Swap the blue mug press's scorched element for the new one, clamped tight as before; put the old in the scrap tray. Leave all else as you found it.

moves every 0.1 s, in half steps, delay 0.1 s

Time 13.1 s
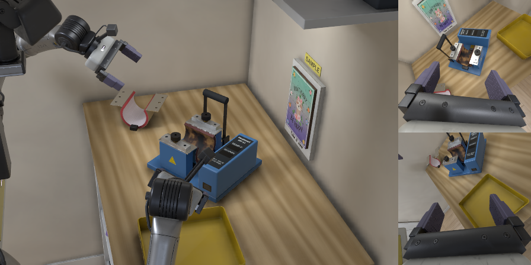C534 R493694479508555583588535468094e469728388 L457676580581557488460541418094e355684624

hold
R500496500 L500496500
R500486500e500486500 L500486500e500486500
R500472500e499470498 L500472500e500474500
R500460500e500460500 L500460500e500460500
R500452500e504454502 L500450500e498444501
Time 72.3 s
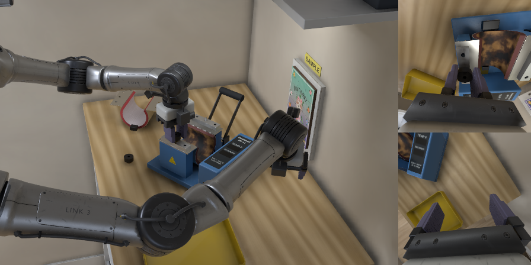C534 R549697501509588547598500481094e485671426 L488719565500600499581500558028e415689598

hold
hold
hold
L500502500500508500500
L500502500500548500500
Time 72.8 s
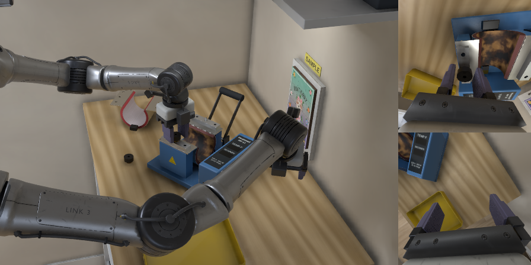C534 R550698501509588547598500481094e485671426 L488719565500600499582500558037e415689598

L500500500500592500500
L500498500500612500500
L500500500500614500500
L500500500500614500500
L500500500500614500500
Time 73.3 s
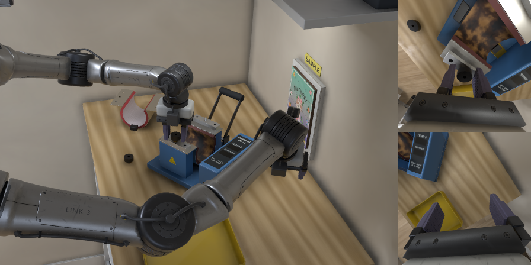C534 R550698501509588547598500481094e485671426 L488719565500600500598500483037e415684601

L500498500500614500500
L501500502500614500500
L500500500500614500500
L500500500500614500500
L500500500500614500500
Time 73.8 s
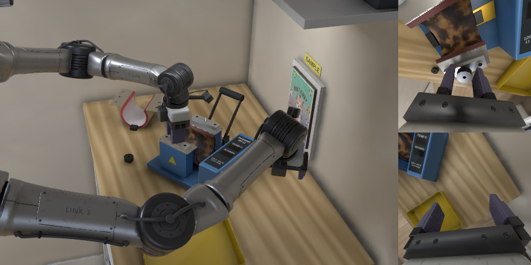C534 R550698501509588547598500481094e485671426 L488719565499600500530501405037e416679604

L500498500498614501500
L498500501498614501500
L500500500500614500500
L500500500500614500500
L500500500500614500500
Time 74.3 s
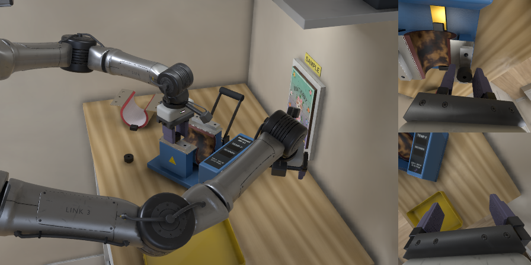C534 R549698501509588547598500481094e485671426 L488719565500600501422500438037e417674605

L500500500500614500500
L500500500500614500500
L500498500498614501500
L500500500498614501500
L501500502500616500500
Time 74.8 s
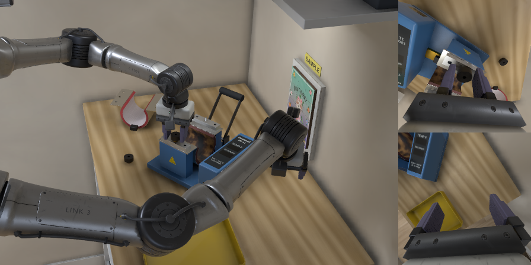C534 R550697501509588547598500481094e485671426 L488719565500600500408500540037e417670606

L500500500500614500500
L500500500500614500500
L500500500500606500463
L500500500500566500500
L500500500500522500500
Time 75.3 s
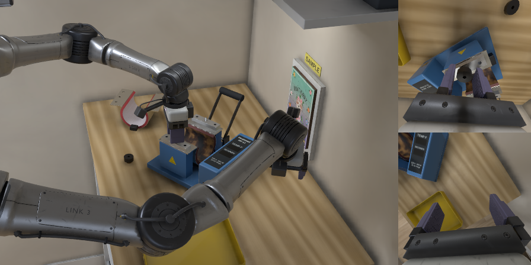C534 R550697501509588547598500481094e485671426 L488719565500600500480500598037e418667607

hold
L500500500500500500500
hold
L500498500500492500500
L500498500500452500500
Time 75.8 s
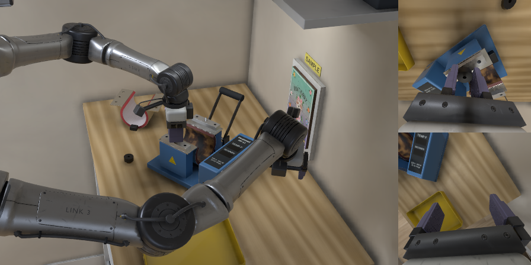C534 R550697501509588547598500481094e485671426 L488719565500600500490500599028e418667607

L500498500500408500500
L500498500500390500500
L500498500500386500500
L500498500500386500500
L500498500500384500500
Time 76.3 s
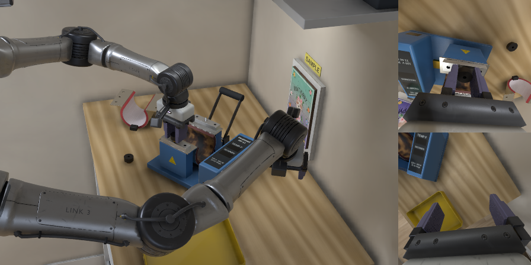C534 R549697501509588547598500481094e485671426 L488719565500600500416500554028e417669607

L500498500500386500500
L500498500500386500500
L500498500500386500500
L500498500500384500500
L500498500500386500500
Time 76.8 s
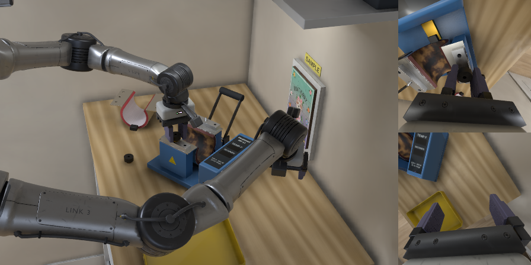C534 R550697501509588547598500481094e485671426 L488719565500600500413500450028e417673606

L500498500500386500500
L500498500500386500500e498510497
L500498500500384500500
L500498500500384500500
L500498500500386500500
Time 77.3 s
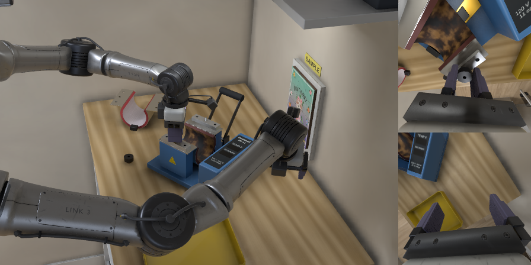C534 R549697501509588547598500481094e485671426 L488719565500600500504500400028e416677604

L500498500500386500500
L500498500500386500500
L500498500500384500500
L500498500500384500500
L500498500500386500500
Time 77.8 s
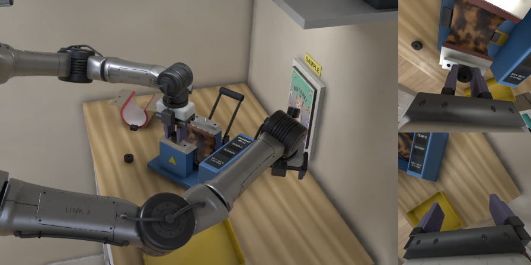C534 R549698501509588547598500481094e485671426 L488719565500600500586500448028e416682602

L500498500500386500500
L500498500500386500500
L500498500500394500500
L500498500500434500500
hold
